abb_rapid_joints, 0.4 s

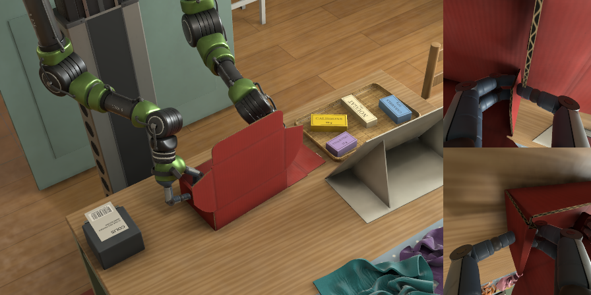R joints -23 -2 91 -26 -79 -62, 486 -70 39, 32 35 -88, -14 94 32, 4, tips 0 -10 125, 12 11 128, -12 11 129. L joints -11 9 77 -30 -86 -70, 533 164 26, 18 -19 -97, -4 98 -20, 0, tips 0 6 126, 12 -8 130, -12 -7 128. Torso joints 753. Base. Camera 1532 -592 1293, -63 38 -68, 57 82 -7
T_ROB_R: MoveAbsJ [-22.7,-2.2,90.8,-26.5,-79.1,-62.4], vmax, fine, tool0;
T_ROB_R: g_MoveTo 3.7;
T_ROB_R: Set_thumb [0.0,-10.0,125.4];
T_ROB_R: Set_index [11.5,10.8,128.4];
T_ROB_R: Set_middle [-11.5,10.9,128.8];
T_ROB_L: MoveAbsJ [-11.0,9.0,77.0,-29.5,-86.1,-70.5], vmax, fine, tool0;
T_ROB_L: g_MoveTo 0.0;
T_ROB_L: Set_thumb [0.0,5.7,125.7];
T_ROB_L: Set_index [11.5,-8.4,129.6];
T_ROB_L: Set_middle [-11.5,-6.8,128.5];
Set_torso [753.0];
Set_base [0.0,0.0,0.0];

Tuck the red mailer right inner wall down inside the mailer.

T_ROB_R: MoveAbsJ [-22.1,-1.1,86.9,-26.4,-76.4,-61.8], vmax, fine, tool0;
T_ROB_R: g_MoveTo 0.0;
T_ROB_R: Set_thumb [0.0,0.0,119.9];
T_ROB_R: Set_index [11.5,1.8,123.9];
T_ROB_R: Set_middle [-11.5,5.4,126.8];
T_ROB_L: MoveAbsJ [-12.9,10.0,74.7,-29.2,-85.9,-68.8], vmax, fine, tool0;
T_ROB_L: Set_thumb [0.0,4.6,125.3];
T_ROB_L: Set_index [11.5,-6.1,128.7];
T_ROB_L: Set_middle [-11.5,-5.4,128.0];
Set_torso [752.2];
Set_base [0.0,0.1,0.0];
